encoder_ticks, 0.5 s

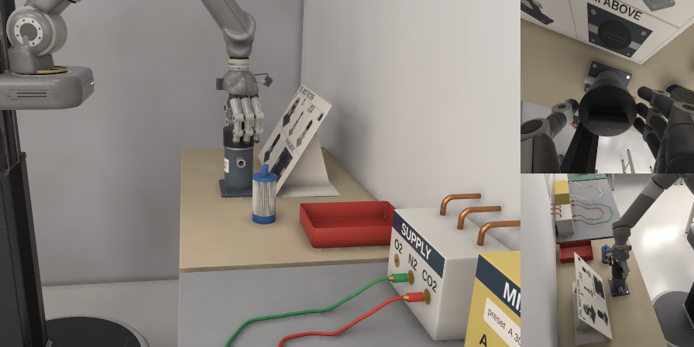R joints 5 34 8 109 -19 43 71, 576 11 177, 0 0 -100, 27 -96 0, 97, tips 0 -62 176, 30 59 178, 0 59 178, -30 59 178. Torso joints 881. Base. Camera 430 -1439 508, 14 94 -30, 99 -14 2
2110,2439,2139,3290,1837,2536,2850,97,0,-62,176,30,59,178,0,59,178,-30,59,178,881,0,0,2048

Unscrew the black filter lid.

1973,2438,1973,3290,1993,2536,3420,97,0,-61,176,30,59,178,0,60,178,-30,59,178,881,0,0,2048
